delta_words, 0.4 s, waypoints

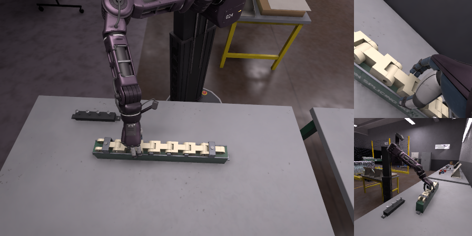R -118 654 275, 4 100 0, -2 0 -100, 52, tips 12 7 104, 20 72 105, 5 71 105, -9 35 54, -18 33 49. Base. Camera 739, 2 86 52, 100 -3 0

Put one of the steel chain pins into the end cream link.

R up 28 close 1t500500500m500501500r500499501l500500501 B500500500
